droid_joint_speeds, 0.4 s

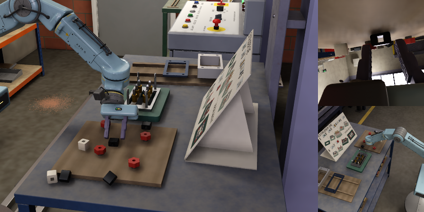R joints -3 58 -11 74 -65 63 -83, 703 -171 38, 6 -73 -68, 100 8 0, 35. Torso joints 503. Base. Camera 1021 -1163 615, -16 89 -43, 98 17 0

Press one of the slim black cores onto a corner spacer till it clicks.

[0.00, 0.04, 0.00, -0.03, 0.00, 0.00, 0.01, 1.00, 0.000, 0.000, 0.000, 0.000]
